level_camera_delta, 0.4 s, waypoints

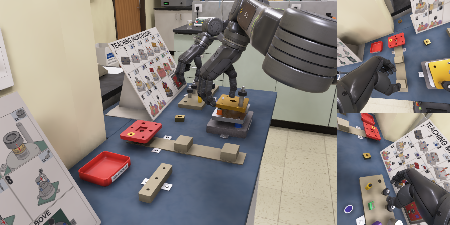R 76 349 1134, 0 100 0, -92 0 -38, 40, tips 15 19 124, 24 74 125, 6 74 125, -10 40 66, -22 39 59. L 133 274 737, 28 96 8, 96 -28 1, 36, tips 15 -21 124, 21 -72 125, 4 -72 125, -13 -73 121, -27 -75 109. Base. Camera 439, -1 40 92, 100 2 0

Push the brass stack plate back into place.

R499500500500501500501t500500500i501499500m500500500r500500500l500500500 L520520550507441487499t500500500i500500500m500500500r500500500l500500500 B500499500
